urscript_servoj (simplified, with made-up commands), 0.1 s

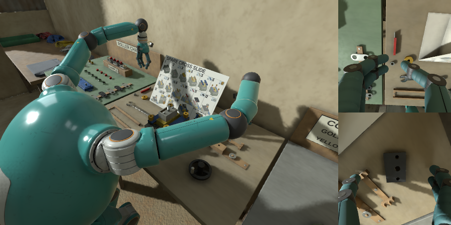R joints 110 61 -73 54 -86 94 -129, 654 -334 895, -1 0 -100, 84 -54 -1, 126, tips 0 -74 146, 12 71 147, -12 72 147. L joints 132 70 -88 70 -72 100 -61, 597 304 1024, 0 0 -100, 1 -100 0, 22, tips 0 20 145, 12 -19 146, -12 -19 147. Torso joints 378. Base. Camera -59 -533 1453, 58 54 -61, 69 -72 2
right: servoj([1.9280, 1.0645, -1.2743, 0.9508, -1.5016, 1.6419, -2.2437])
right: rq_move(0)
right: set_thumb([0.000, -0.074, 0.146])
right: set_index([0.012, 0.071, 0.147])
right: set_middle([-0.012, 0.072, 0.147])
left: servoj([2.2971, 1.2234, -1.5385, 1.2200, -1.2566, 1.7409, -1.0642])
left: rq_move(211)
left: set_thumb([0.000, 0.020, 0.145])
left: set_index([0.012, -0.019, 0.146])
left: set_middle([-0.012, -0.019, 0.147])
set_torso([0.378])
set_base([0.000, 0.000, 0.0000])

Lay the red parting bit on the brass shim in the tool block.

right: servoj([1.9216, 1.0647, -1.2746, 0.9539, -1.5025, 1.6358, -2.2427])
right: rq_move(39)
right: set_thumb([0.000, -0.063, 0.146])
right: set_index([0.012, 0.061, 0.147])
right: set_middle([-0.012, 0.062, 0.147])
left: servoj([2.2285, 1.2441, -1.5399, 1.2916, -1.2735, 1.6628, -1.0362])
left: set_thumb([0.000, 0.020, 0.146])
left: set_middle([-0.012, -0.019, 0.146])
